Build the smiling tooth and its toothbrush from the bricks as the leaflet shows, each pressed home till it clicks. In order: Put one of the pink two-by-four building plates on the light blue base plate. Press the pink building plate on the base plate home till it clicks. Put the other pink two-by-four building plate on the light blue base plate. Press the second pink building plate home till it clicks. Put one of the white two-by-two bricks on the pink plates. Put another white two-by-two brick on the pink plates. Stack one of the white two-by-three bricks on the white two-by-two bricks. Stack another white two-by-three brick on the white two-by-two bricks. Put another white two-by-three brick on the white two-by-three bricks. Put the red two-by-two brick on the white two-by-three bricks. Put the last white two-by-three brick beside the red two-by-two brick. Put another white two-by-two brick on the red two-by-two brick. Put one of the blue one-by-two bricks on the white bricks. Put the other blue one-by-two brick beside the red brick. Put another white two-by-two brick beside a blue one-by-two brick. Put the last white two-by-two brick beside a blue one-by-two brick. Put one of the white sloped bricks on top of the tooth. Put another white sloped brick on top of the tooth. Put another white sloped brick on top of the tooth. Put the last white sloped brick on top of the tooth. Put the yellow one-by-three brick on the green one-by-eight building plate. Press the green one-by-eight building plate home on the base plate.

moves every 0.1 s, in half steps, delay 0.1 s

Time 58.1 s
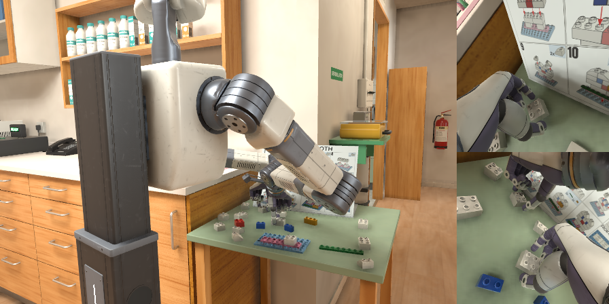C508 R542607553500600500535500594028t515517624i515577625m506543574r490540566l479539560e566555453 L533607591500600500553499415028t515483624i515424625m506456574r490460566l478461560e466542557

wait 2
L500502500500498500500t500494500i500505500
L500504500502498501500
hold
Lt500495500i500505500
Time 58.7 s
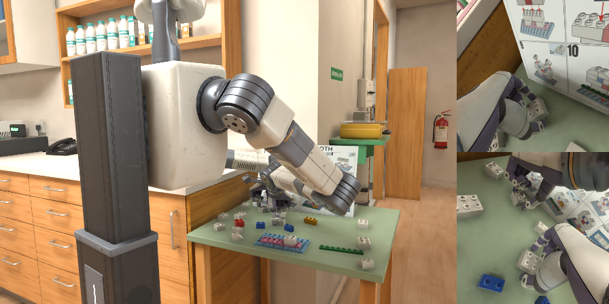C508 R542607553500600500535500594028t515517624i515577625m506543574r490540566l479539560e566555453 L533608590500600500553500415023t515480625i515427625m506456574r490460566l478461560e466542557

Lt500496500i500505500
Lt500496500
Lt500499500i499500500
R500498500 L500496500t501484496i502516496m500500498r500500499l500500499
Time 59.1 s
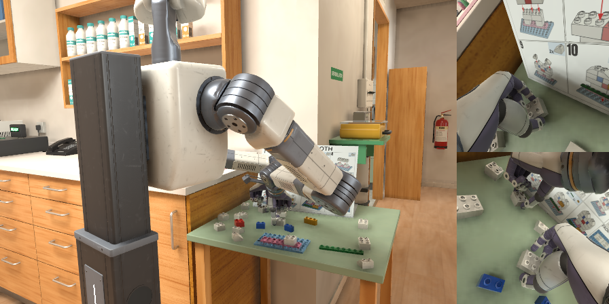C508 R542607553500600500535500594028t515517624i515577625m506543574r490540566l479539560e566555453 L533608590500600500553500415017t515476625i516431626m506456574r490460566l478461560e466542557

R500488500 L500478500t503468488i505532487m500500497r500500497l501500497
R501478498 L498452499t505457479i508542478m500500497e490478520
R508468493 L494420491500502500500m500500497r500500497e481468531
R518466486 L490396477500506500500t505457479i509542477m500500497r500500497l501499497e475464536
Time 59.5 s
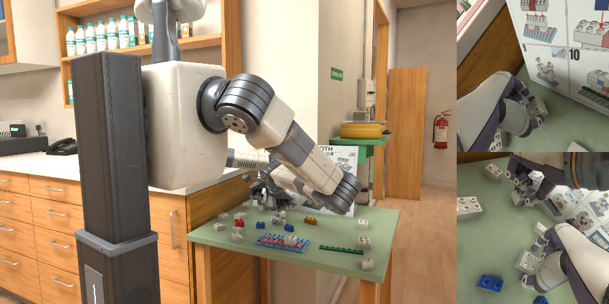C508 R542605553500600500535500594028t515517624i515577625m506543574r490540566l479539560e567555453 L533604590500600500553500415013t516473624i515433625m506456572r490460563l479461558e466541558

R536468475 L484380455500510500500i509543477m500500497e468468536
R551474466 L479378434498514499500t504459480m500500497r500500497e469460537
R565480457 L475384414498520499500m500500497r500499497l500500498e477420548
R572484454 L472396398499524502500e488382549
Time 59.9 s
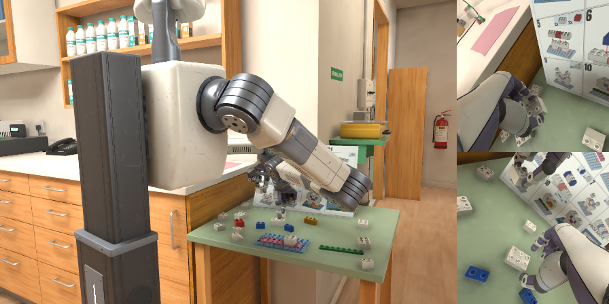C508 R548600548501600500535500594028t515517624i515577625m506543574r490540566l479539560e572552448 L530583583501600501548500412012t516472624i515432625m507456568r490460560l479460555e460534565

R578486456 L467414385499528504500m500500497r500499497l500500498e495374539
R580486460 L465426373498530503500e510388520
R579486475 L469438366499536502500e521398506
R569486495 L477450362499540502500m500499498r499499499l500499499e539394492
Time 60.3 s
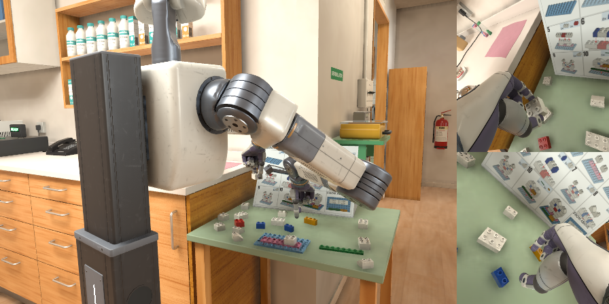C508 R562597540500600500535500594028t515517624i515577625m506543574r490540566l479539560e579547437 L525565562501600501532501405012t515472624i515432625m507456565r490459557l479460553e458513573

R534488531 L484468355499546502500e559386472
R493494560 L492486351496548502500e573384453
R459496577 L503514354496554502500r500498499l500499499e584420438
R451498575 L517540365498556503500e585474437
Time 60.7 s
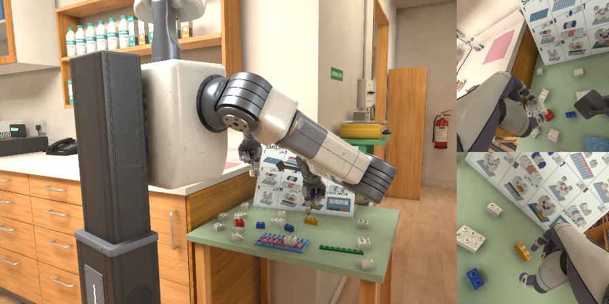C508 R570594544500600500535500594028t515517624i515577625m506543574r490540566l479539560e580544440 L521558535501600501504501400013t515472624i515432625m507455563r490458556l478459552e468492568

R447498570 L531574383499554502500e584524436
R449500564 L540602407499548502500e567564451
R455500556e477502538 L541624439498538499500e545598464
R461500548e470498550 L536634459498530499500e517636480
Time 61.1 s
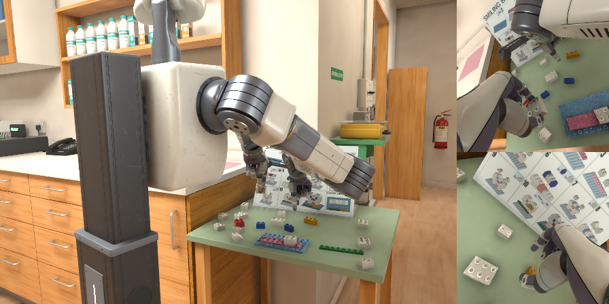C508 R560594557500600500535500594028t515517624i515577625m506543574r490540566l479539560e574546454 L526570513500600501470501405013t515472624i515432625m507455563r490457556l478458551e484493557

R468502536 L523630480498518499500e497638488
R473498529 L514618491498510499500e486622489
R485500516 L508592499e482592491
L503566500e485562494
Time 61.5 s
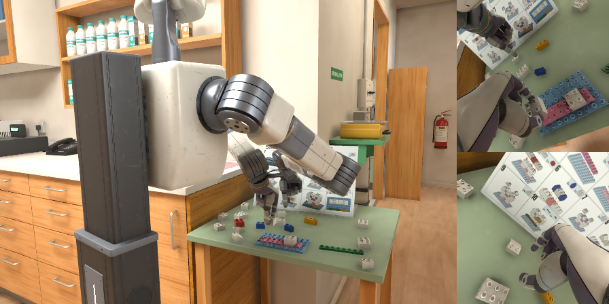C508 R553594565500600500535500594028t515517624i515577625m506543574r490540566l479539560e569546462 L531594507499600500456500410013t515472624i515432625m507455563r490457556l478458551e485517553

L500534500e491534496
L499514502e496512499
hold
hold
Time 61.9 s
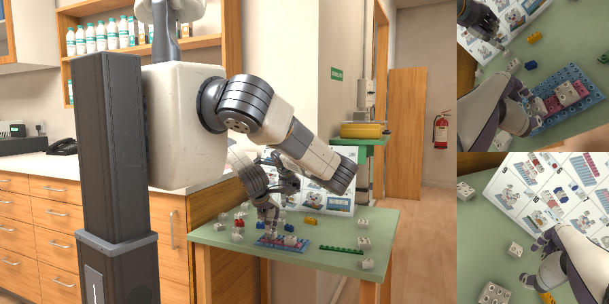C508 R553594566500600500535500594028t515517624i515577625m506543574r490540566l479539560e568546463 L532602507500600500456500410013t515472624i515432625m507455563r490457556l478458551e483525552

hold
L501500498501504498500
L500502497502508497500
L500504497
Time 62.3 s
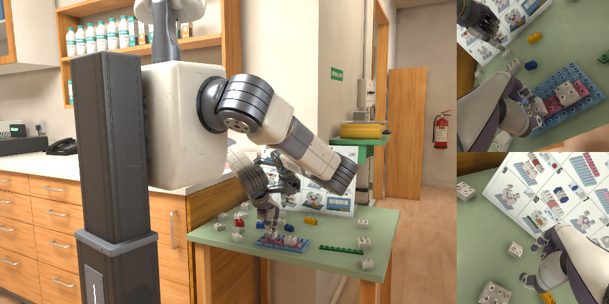C508 R553594566500600500535500594028t515517624i515577625m506543574r490540566l479539560e568546463 L532603507501600500455501411013t515472624i515432625m507455563r490457556l478458551e483525552

L498506499
L500506500
L500508500
L500510500
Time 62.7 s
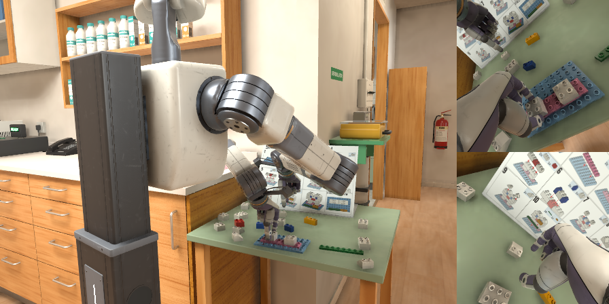C508 R553594566500600500535500594028t515517624i515577625m506543574r490540566l479539560e568546463 L532604507502600501453502412013t515472624i515432625m507455563r490457556l478458551e483525552

L500514500
L500518500
L500522500
Lt504460480i509544476
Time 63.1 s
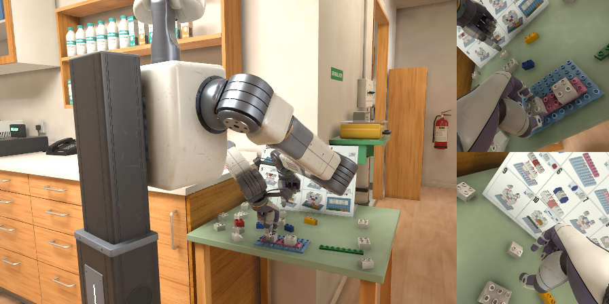C508 R553594566500600500535500594028t515517624i515577625m506543574r490540566l479539560e568546463 L532605507502600501453502412013t515471624i515432625m507455563r490457556l478458551e483526552

hold
L500508503t506459479i509543477
L500500503
L500498503
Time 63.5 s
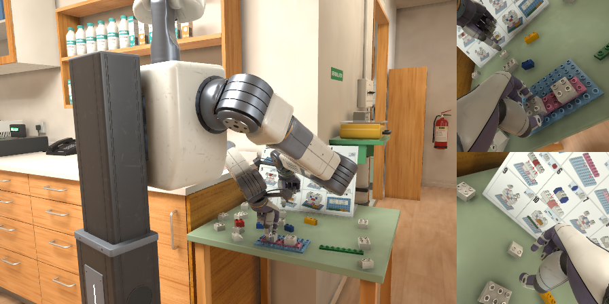C508 R552594566500600500535500594028t515517624i515577625m506543574r490540566l479539560e568546463 L532605507502600501453502412012t515471623i515431625m507455563r490457556l478458551e483527552

hold
hold
hold
R504496495t500498500i500503500 Lt502478492i504524492
R507492490500498500500 Lt500501500i500501500
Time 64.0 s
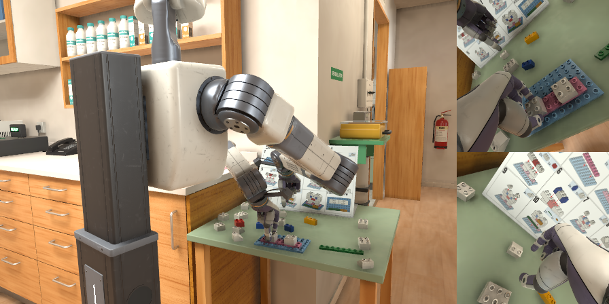C508 R553594566500600500535500594028t515517624i515577625m506543574r490540566l479539560e568546463 L532605507502600501453502412012t515471623i515431625m507455563r490457556l478458551e483527552

R513490482500494500500 Lt500502500i500498500
R515490476500492500500 L501494498t500503500i500495500
R519492469500490500500t500499500 L500476500t500511500i500491500m500501503r500501502l500501501e505482504
R519494464499486502500 L498452506t500512500i501490500m500501507r500504504l501503503e500468513
